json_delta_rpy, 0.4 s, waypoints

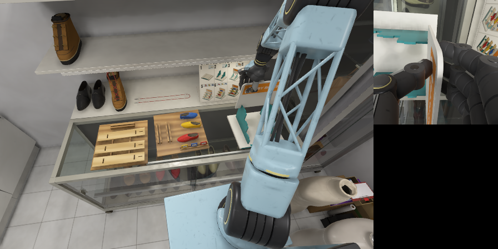R 686 -310 1198, 10 1 -99, 99 -2 10, 0, tips 0 -14 175, 30 9 177, 0 9 178, -30 8 178. Base. Head -12 53. Camera 13 188 1870, 59 -12 -80, -20 -98 0

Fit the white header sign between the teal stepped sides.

{"arm": {"position": {"x": -0.4, "y": -0.1, "z": -12.3}, "rotation": {"roll": -0.4, "pitch": 0.0, "yaw": 0.0}, "thumb": {"thumb_x": 0.0, "thumb_y": 23.0, "thumb_z": -11.7}, "index": {"index_x": 0.0, "index_y": -10.3, "index_z": -4.2}, "middle": {"middle_x": 0.0, "middle_y": -13.0, "middle_z": -6.0}, "ring": {"ring_x": 0.0, "ring_y": -14.9, "ring_z": -7.2}}}
